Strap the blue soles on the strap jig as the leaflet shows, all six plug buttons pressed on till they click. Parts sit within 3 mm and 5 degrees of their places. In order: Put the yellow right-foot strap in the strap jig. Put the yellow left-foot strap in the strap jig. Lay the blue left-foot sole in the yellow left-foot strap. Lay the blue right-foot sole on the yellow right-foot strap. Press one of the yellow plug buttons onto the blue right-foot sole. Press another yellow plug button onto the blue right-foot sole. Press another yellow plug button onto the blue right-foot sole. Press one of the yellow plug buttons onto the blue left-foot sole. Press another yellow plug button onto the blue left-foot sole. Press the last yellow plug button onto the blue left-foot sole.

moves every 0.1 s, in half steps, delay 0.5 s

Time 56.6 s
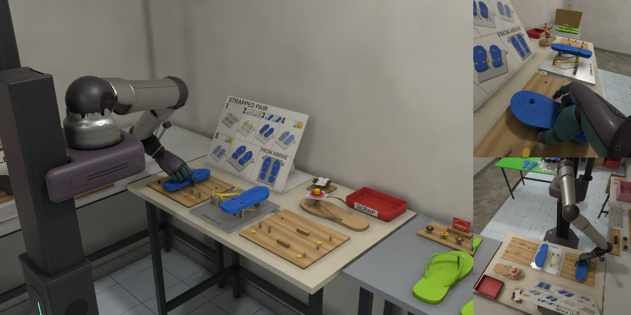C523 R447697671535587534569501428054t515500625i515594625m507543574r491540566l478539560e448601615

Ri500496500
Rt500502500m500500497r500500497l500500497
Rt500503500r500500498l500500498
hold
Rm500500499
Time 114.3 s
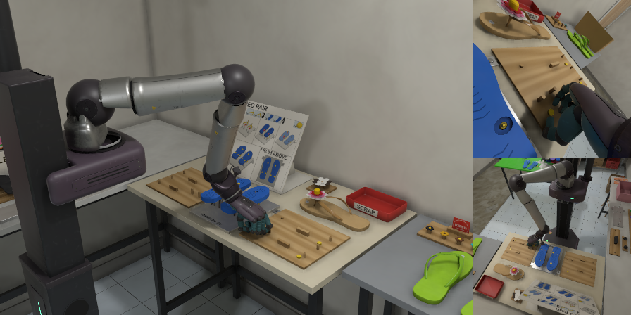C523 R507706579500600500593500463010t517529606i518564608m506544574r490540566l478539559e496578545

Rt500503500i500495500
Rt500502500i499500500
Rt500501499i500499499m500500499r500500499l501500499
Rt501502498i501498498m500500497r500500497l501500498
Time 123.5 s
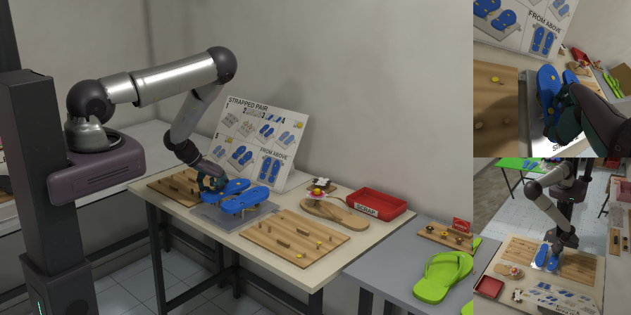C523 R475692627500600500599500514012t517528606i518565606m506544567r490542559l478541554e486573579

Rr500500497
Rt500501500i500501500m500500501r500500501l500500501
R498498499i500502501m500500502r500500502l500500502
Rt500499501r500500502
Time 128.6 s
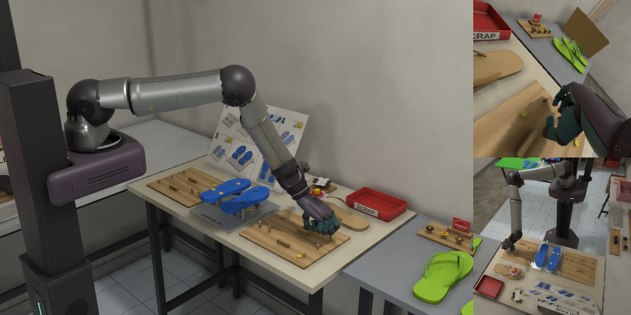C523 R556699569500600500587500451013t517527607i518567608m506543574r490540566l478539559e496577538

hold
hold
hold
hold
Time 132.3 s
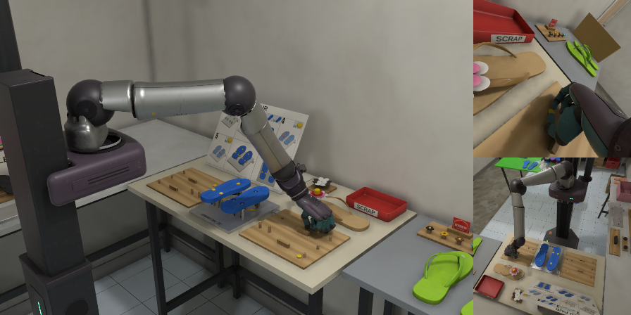C523 R557705578500600500589500455002t518534606i518557608m506544567r490541559l478540553e497585543

R413438580500482500500e488440526
R404458591500478500500
R400474593500478500500
R399488595500478500500
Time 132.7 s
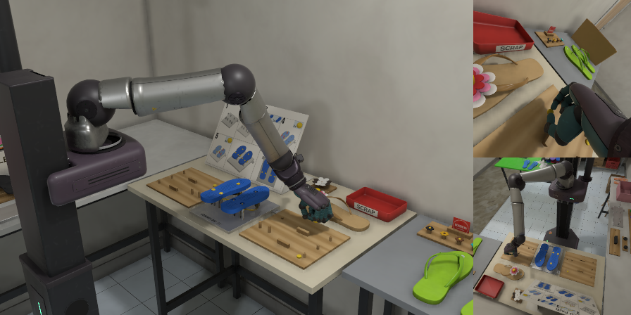C523 R553693581501600500591500458002t518534607i518557608m507545565r490542558l478541553e496574543

R398494596501478503500e491496556
R397500598501478503500e490504560
R400500593500478500500e489508557
R405504586500480500500e488510559
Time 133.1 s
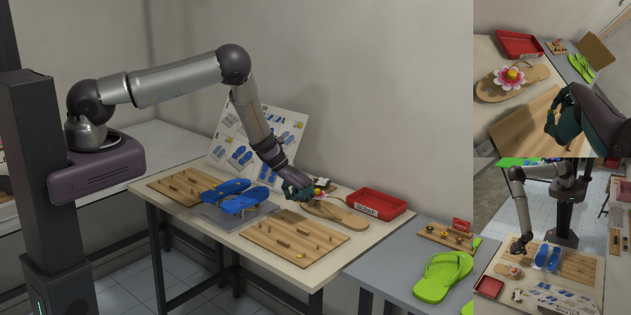C523 R539685595501600500595499468002t518534607i518557608m507545565r490542558l478541553e494565548

R420506573500482500500
R437510557500486500500
R456510539
R474506522
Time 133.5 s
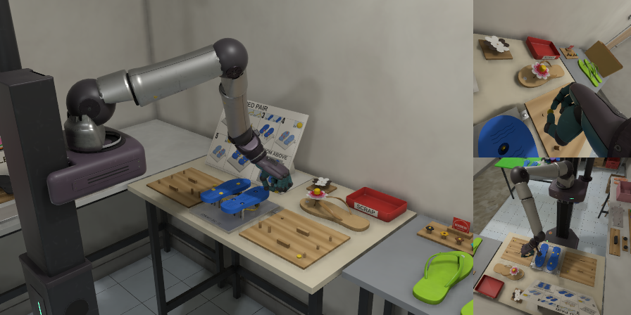C523 R523684610500600500598500480002t518534607i518557608m507545565r490542558l478541553e492564557

R489502510502498501500
Rt499503498
hold
R499498497
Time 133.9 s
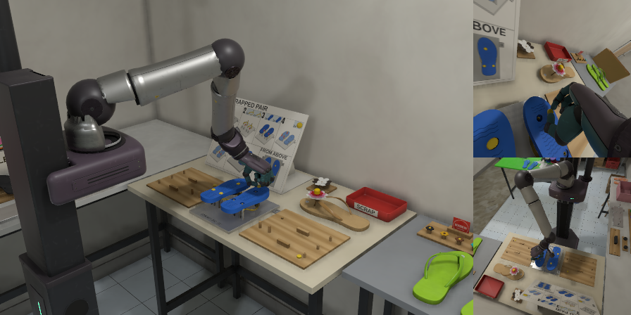C523 R512686621500600500599500488002t518534607i518557608m507545565r490542558l478541553e490566565

hold
hold
hold
hold
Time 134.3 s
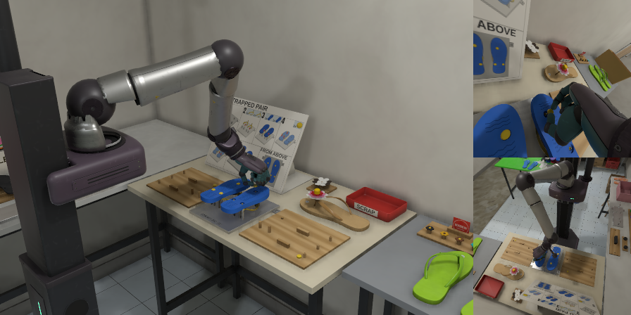C523 R511686622500600501599500489002t518534607i518557608m507545565r490542558l478541553e490567566

hold
hold
R499500497
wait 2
R499510497498500499500
R499518497
R499524497499502497500
R499524497
R499518497
R499512497
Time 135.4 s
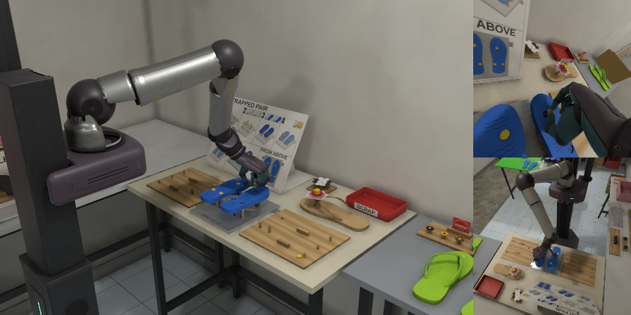C523 R511686622500600501599500489002t517534607i518557608m507545565r490542558l478541553e490567566

R498508499
R498506499
R498504499
hold
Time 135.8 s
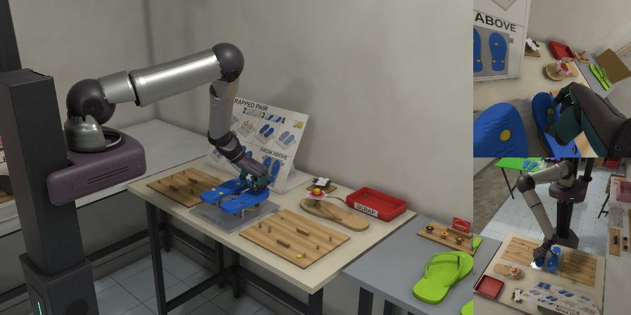C523 R511690622501600500599499488002t517534607i518557608m507545565r490542558l478541553e490569567

hold
hold
hold
R498504499
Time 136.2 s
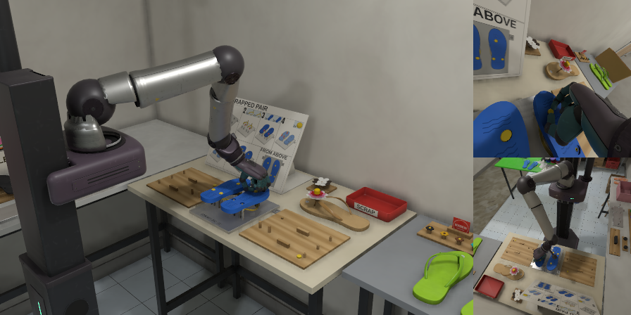C523 R511691622501600500599499488002t517534606i518557608m507545565r490542558l478541553e490571568

R498508499
R497512498
R497514498
R497514498t499501500
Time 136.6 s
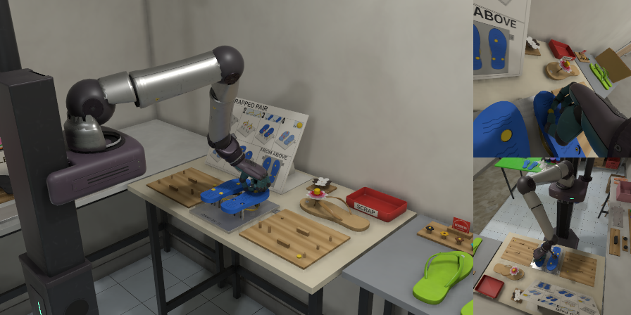C523 R511692622501600500599499488002t517534606i518557608m507545565r490542558l478541553e490571568

R497514498
hold
hold
hold
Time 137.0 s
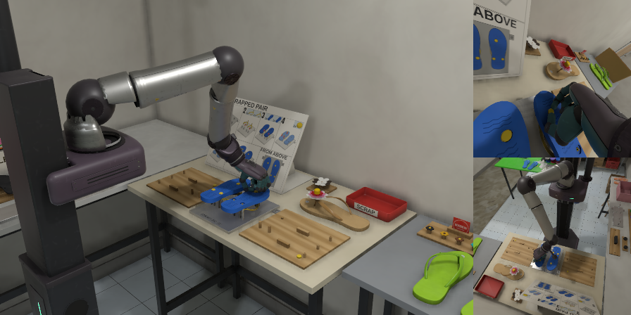C523 R511692622501600500599499488002t517534606i518558607m507545565r490542558l478541553e490571568

R498506496
R499500497i501496499
R499498497i500499500
Rt500499500i500501500
Rt500497500i499504500
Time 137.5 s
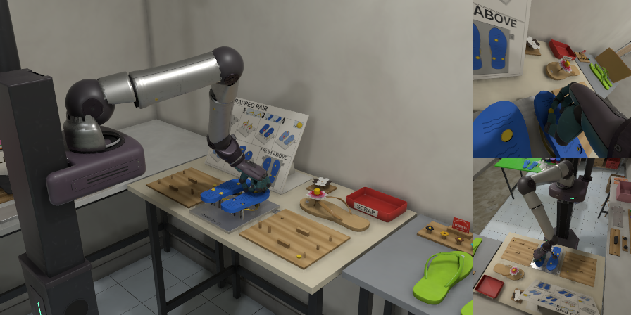C523 R511692622501600501599499488002t517534605i518558607m507545565r490542558l478541553e490572568

Rt500494501i499506500
Rt500491501i499510501m500499504r500500502l500500502
Rt500491501i499509500m500500506r500500504l500500503
Rt500493501i499508501m500500506r500499504l500499503
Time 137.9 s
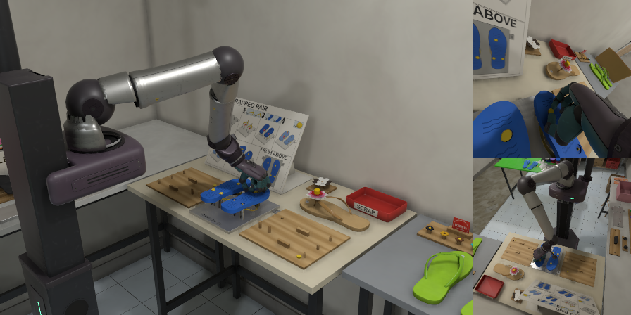C523 R511692622501600500599499488002t517534606i518558607m507545565r490542558l478541553e490571568

Rm500500505r500500503
R498496499t500500501i500500501m500499504r500499504l501499504
R498492499t500504499i500496499m500499500r500499501l501500502
Rt500505499m500500497r500500498l501501499
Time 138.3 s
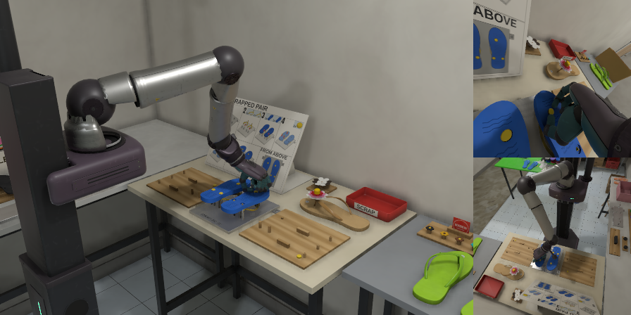C523 R511692621501600500599499488010t517529606i518563607m507544566r490542559l478541553e490571568

Ri500496499m500500497l500500497
Ri500498500m500500497r500500497l500500498
Rt500498501i500500501m500500504r500499504l500499503
Rt500499501i499502501
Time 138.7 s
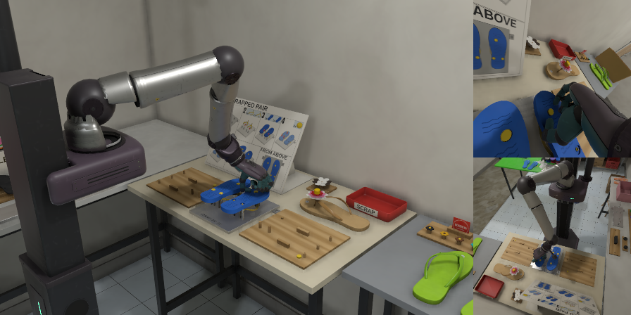C523 R511692621501600500599499488018t517524607i517569608m506543573r490541564l479539558e490571568

Ri500502501
R502496489500502500500
R508490477500506500500
R516484449500514500500e509486463
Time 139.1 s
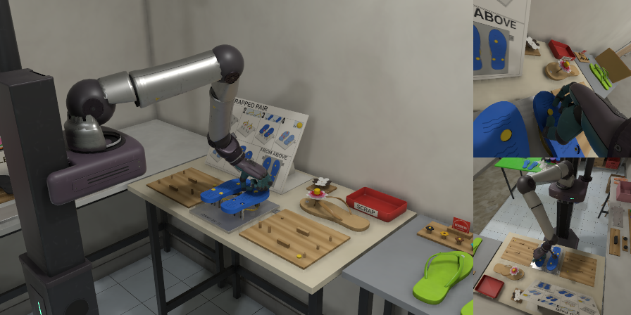C523 R511691622501600500599499488011t517528605i518565607m507543570r490541561l479540556e490570568

R527484417500524500500
R538488389500532500500
R544492372500536500500
R545496363500538500500
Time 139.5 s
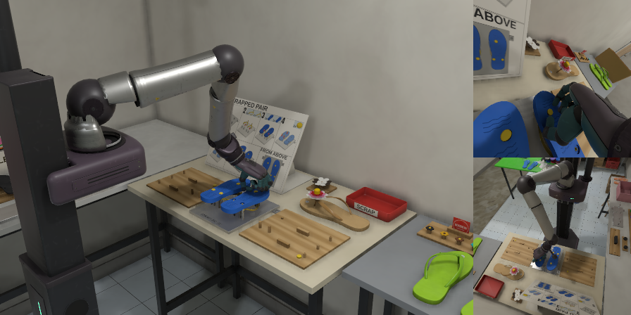C523 R511691621501600500599499488013t517527606i517567608m507544574r490540566l479539559e490570568

R547496359500540500500e511486417
R545498358500542500500
R545498358499542502500
R545500358499540502500
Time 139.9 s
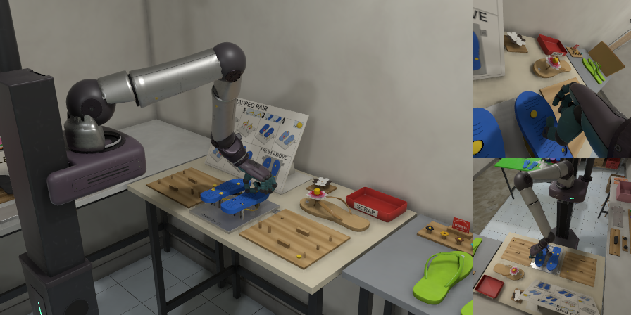C523 R516689608501600500597499475013t517527606i518567608m507544574r490540566l479539559e492566558

R547502359500540500500e500496422
R546508361500540500500e500504426
R545514363500540500500e499510428
R541524372498536499500e500520441
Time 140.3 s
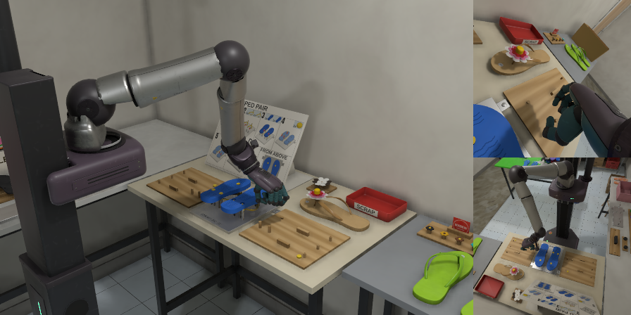C523 R523688586501600500589499454013t517527606i518567608m507544574r490540566l479539559e494564545

R535532389498532499500e502532449
R526542415498524499500e504538464
R517550440500518500500
R511544464
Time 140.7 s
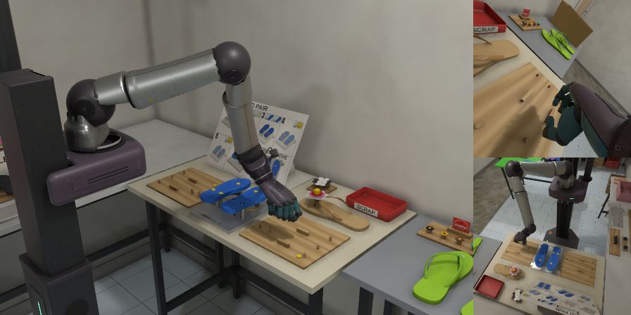C523 R530689567500600500579500438013t517527606i518567608m507544574r490540566l479539559e494563536

R505530482500506500500
hold
hold
hold
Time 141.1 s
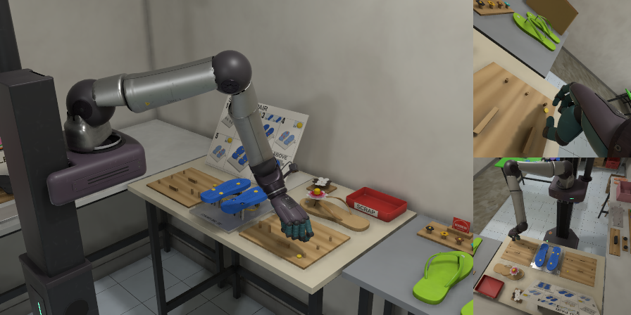C523 R537694548500600500566499425013t517527606i518567608m507544574r490540566l479539559e494567527

hold
hold
hold
hold
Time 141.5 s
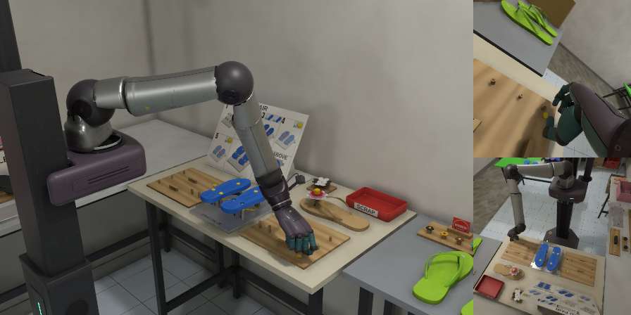C523 R538700544500600500562500422013t517527606i518567608m507544574r490540566l479539559e495572525

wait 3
R497498501
hold
hold
R496510502
R495522504
R493532503
R496530502
R497520501
hold
hold
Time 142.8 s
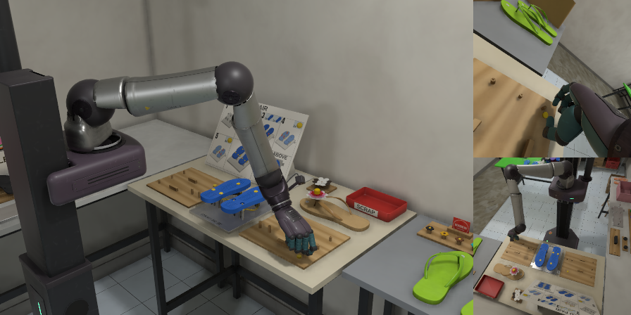C523 R538700544500600500562500422013t517527606i518567608m507544574r490540566l479539559e495574526

hold
Rt500505500i500495500
hold
Ri500495500
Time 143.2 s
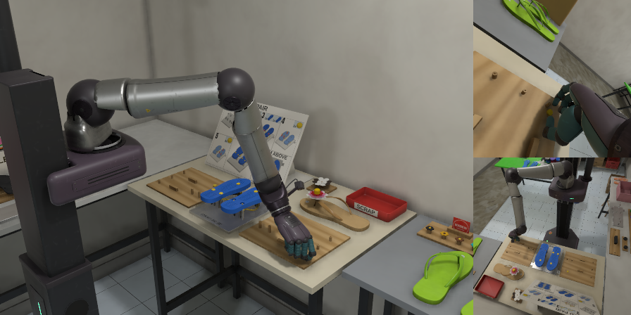C523 R538705544500600500562500421013t517527606i518567608m507544574r490540566l479539559e496577527

Ri501495500
Ri500495500
Rt501501500i501495500
Rt500503500i500495500
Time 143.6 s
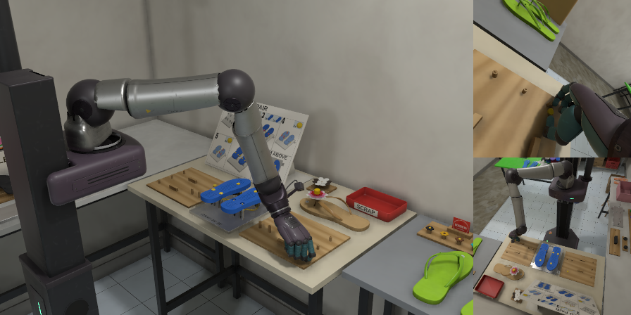C523 R538705544500600500562500422008t517530607i518563608m507544574r490540566l479539559e496577527

Rt500504500i500495500
Rt500501499i500498499m500500499
Rt501503497i501497497m500500497r500500498l500501498
Rr500500497l501500497
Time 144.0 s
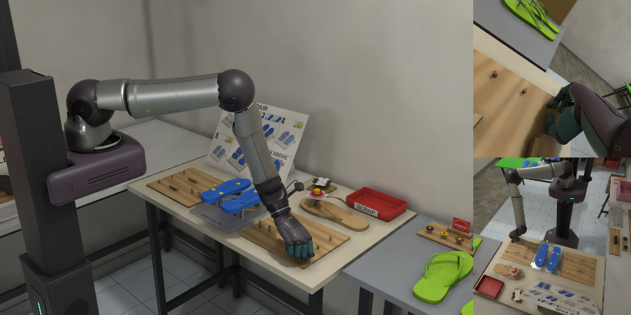C523 R538705544500600500562500422003t517532606i518558608m507544574r490540566l479539559e496577527

Rt501504498i501496498m500500497
Rt500503499m500500497r500500497l500500498
Rm500500497r500500497l500500498
hold
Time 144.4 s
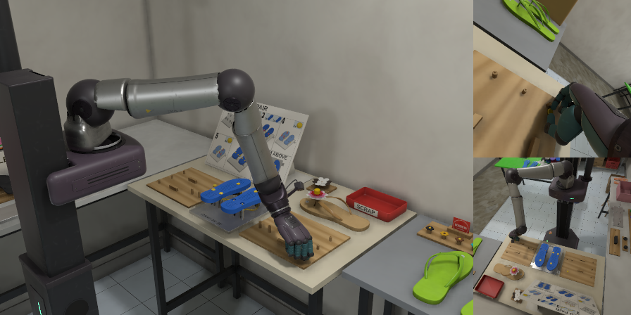C523 R538705544500600500562500421002t517533607i518556608m507544574r490540566l479539559e496577527

Rm500500497r499501498l500501498
hold
R497486501
R496460502m500501498r500501498l500501499
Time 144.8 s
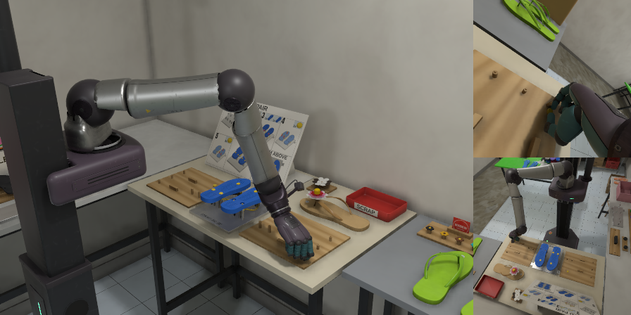C523 R538705544500600500562500422001t518534606i519557608m507544569r491540562l479539556e496577527

R489430514500494500500
R473406535500488500500
R455404559500478500500e483414508
R439418584500470500500e485426524
R427442600500464500500e490448534
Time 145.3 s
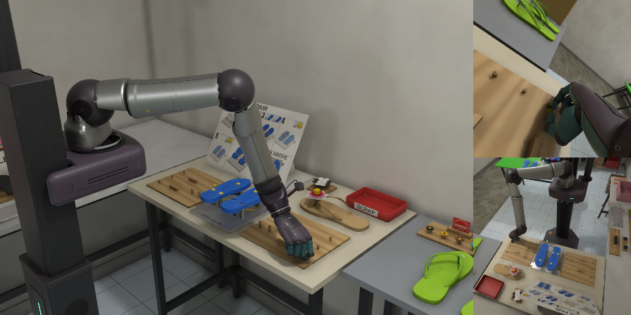C523 R538705545500600500562500422001t518534606i519557608m507544567r490541560l478540554e496577527

R419460612500460500500
R416476617500458500500
R413488618502458501500
R413494618500458500500e501502569
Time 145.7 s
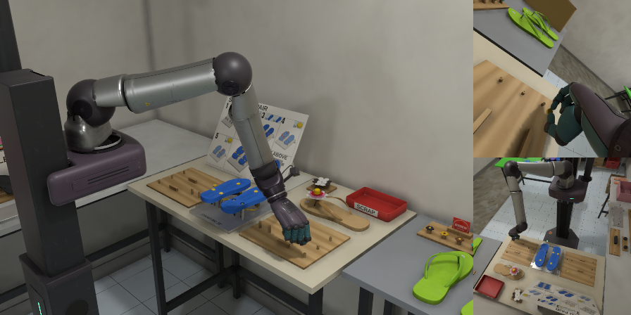C523 R535693549500600500566500425002t518534606i519557608m507545565r490541558l478541553e494566527

R413498618500458500500e501512572
R414500620500458500500
R415500619500458500500
R418502614502460501500
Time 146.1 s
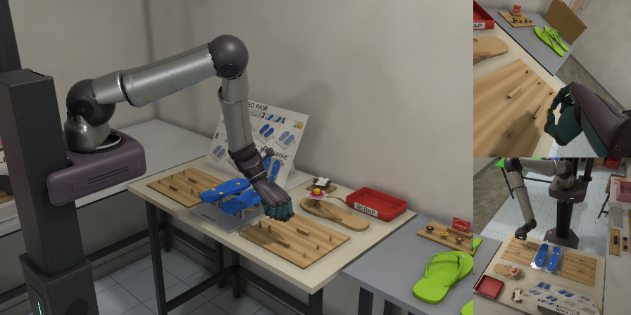C523 R523685566500600500580500440002t518534606i519557608m507545565r490541558l478541553e492558534

R422504604502462501500e491518573
R431506589502468501500e493522560
R445508572502474501500
R463508550500482500500
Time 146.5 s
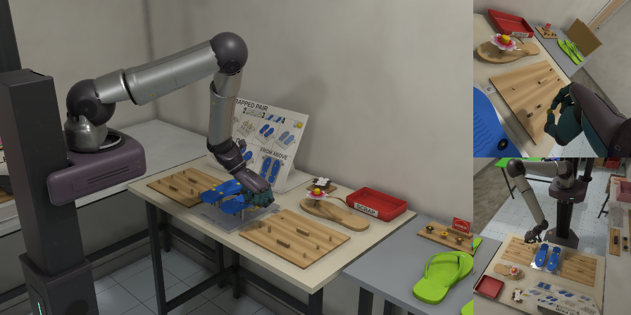C523 R509684584500600499592499460002t518534606i519556608m507545565r490541558l478541553e492559546

hold
hold
R497500501
hold
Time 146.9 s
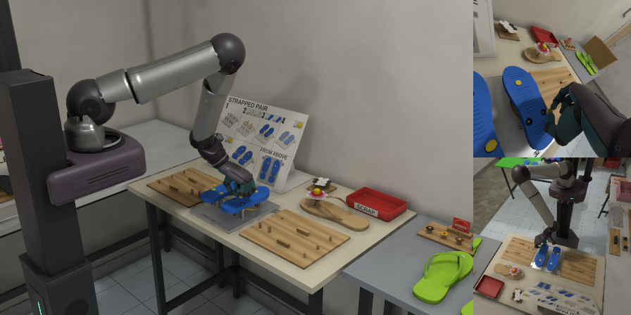C523 R497685602500600500598500481002t518534606i519556608m507545565r490541558l478541553e491562558

hold
hold
hold
hold
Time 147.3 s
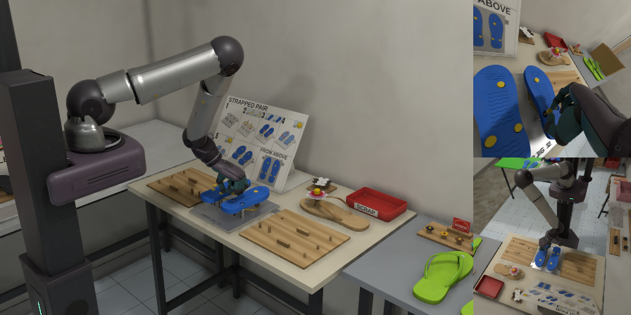C523 R492686608500600500599500488002t518534606i519556608m507545565r490541558l478541553e490564563

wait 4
R499500497
hold
hold
R500508496
R500518496501498498500
R500524496
R499524497
R499518497
R499512497
R499508497
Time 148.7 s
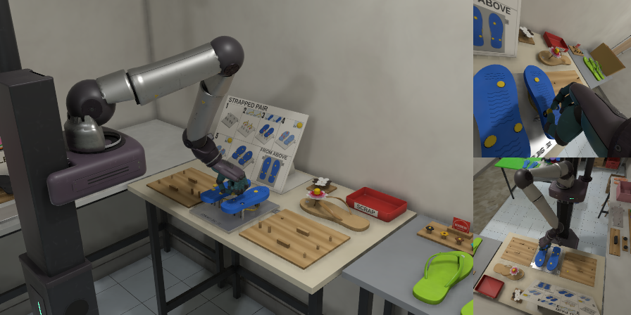C523 R492687608500600500599500488002t518534606i519556608m507545565r490541558l478541553e491565563

R498506499
R498504499
hold
hold
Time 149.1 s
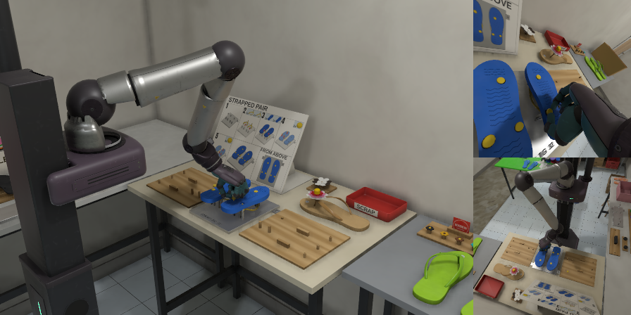C523 R492690608501600500599499489002t518534606i519556608m507545565r490541558l478541553e491568564

hold
hold
R498504499
R497508498
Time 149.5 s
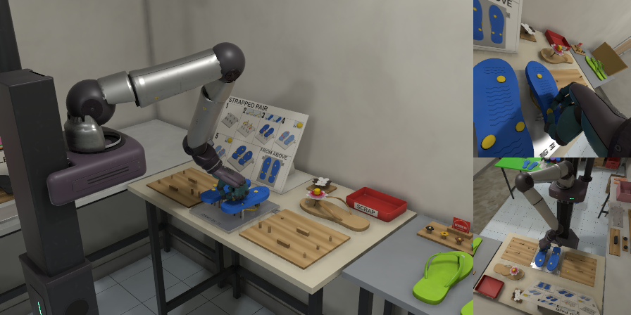C523 R492691608501600500599499489002t518534606i519556608m507545565r490541558l478541553e491568564

R497512498
R497514498
R497514498
R497514498
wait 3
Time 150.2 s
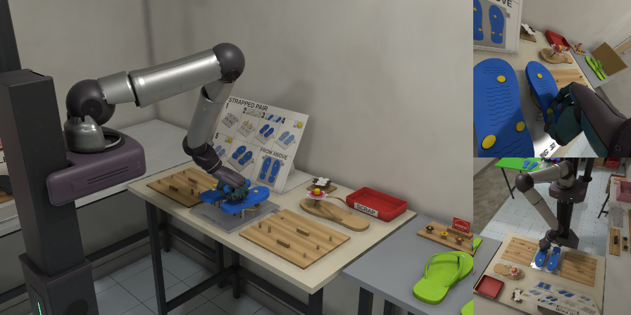C523 R492692608501600500599499489002t518534606i519557608m507545565r490541558l478541553e491569564

R499506497
R499498497i500496500r500501500
Rt500501500i500499500r500501500
R499498497t500499500i500501500r500499500
Rt500497499i500504499r500499500
Rt500494500i500506500
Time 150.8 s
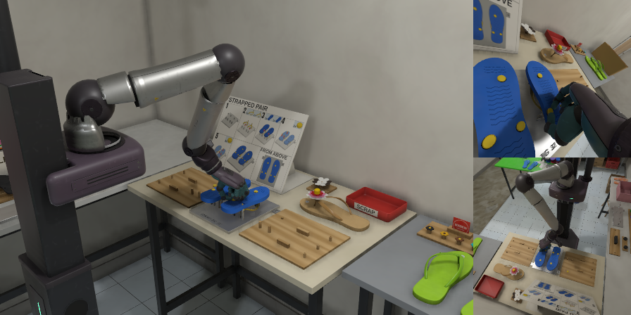C523 R492692608501600501599499489002t518534605i519557607m507545565r490541558l478541553e491569565

Rt500491502i499510501m500499504r500500502l500499502
Rt499495501i498510501m500500506l500499504
Ri498508501m500500506r500499506
Ri498505500m500500505
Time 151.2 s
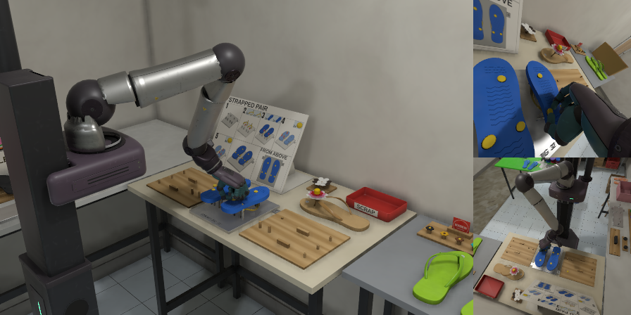C523 R492692608501600500599499489003t518533606i519558607m507545565r490541558l478541553e491568565

R498496499r500500504l500500502
R498492499t500502500i500499500r500500502l501499502
Rt500504499i500496499m500500498r500501499l501499500
Ri501495499m500500497r500500497l501500498
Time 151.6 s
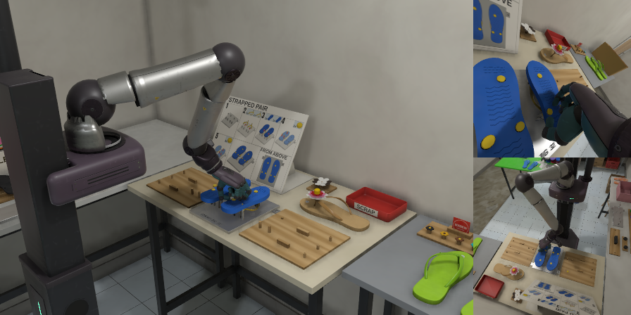C523 R492692608501600500599499489015t517526606i517568607m507544570r490541561l478540556e491568565

Rt500499500i500498500m499500501r500500501l500500501
Rt500499500r500500502
Rt500497501i500501501m500500503r500500502l500500502
Rr500500501l500500501
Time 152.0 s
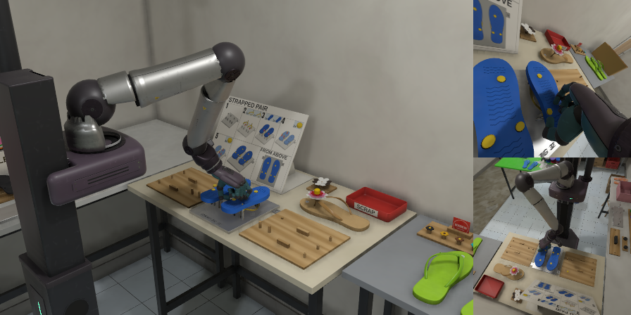C523 R492691608501600500599499489015t517527606i517570607m507544573r490540565l478540558e491568565

R495498511500498500500
R488498533500494500500
R479498563500488500500e491514537
R470500592500484500500
